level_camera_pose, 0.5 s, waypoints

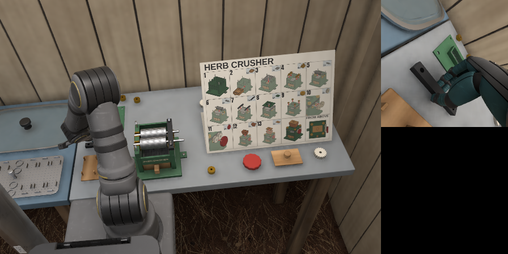R -353 942 782, 20 98 2, -8 0 100, 13, tips 13 22 105, 17 48 106, 3 48 106. Base. Camera 956, -4 75 66, 100 5 0
R412735446520598502492500600013t500500500i500500500m500500500 B500500500

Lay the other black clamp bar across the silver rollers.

R414725444521598499470507595000t502520494i499486495m501496497
